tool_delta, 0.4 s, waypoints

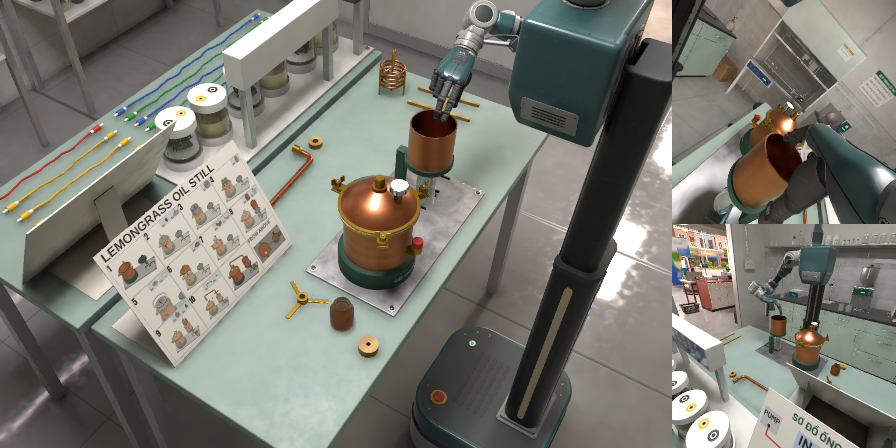R 254 978 1292, -23 94 -26, -41 -33 -85, 96, tips 15 -12 123, 24 105 124, 6 106 126, -10 40 70, -22 39 64. Base. Camera 1250, -1 73 69, 100 1 0

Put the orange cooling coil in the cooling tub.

R488491493501499508487t500514502i500491501m500491500r500501496l501500496 B500499500
